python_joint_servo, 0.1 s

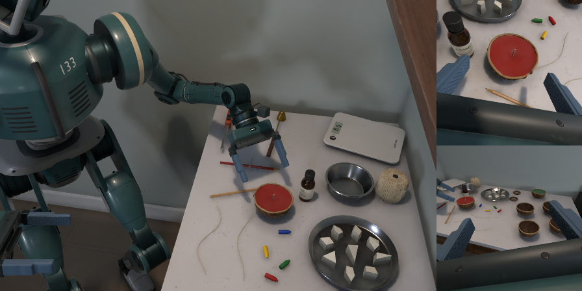R joints 8 22 2 134 -104 64 -42, 418 -102 255, 51 85 -12, 84 -47 27, 110. L joints -29 28 39 130 58 -64 163, 373 413 88, 78 -12 -61, -16 -99 -1, 110. Torso joints 322. Camera 917 -108 849, -61 42 -67, 57 82 0
right.servo_j([0.147, 0.386, 0.030, 2.336, -1.810, 1.125, -0.738])
right.gripper.move(0.110)
left.servo_j([-0.499, 0.488, 0.684, 2.270, 1.006, -1.115, 2.838])
left.gripper.move(0.110)
torso.move(0.322)

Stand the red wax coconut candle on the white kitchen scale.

right.servo_j([0.149, 0.386, 0.030, 2.337, -1.810, 1.126, -0.737])
left.servo_j([-0.359, 0.392, 0.598, 2.215, 0.895, -1.171, 2.781])
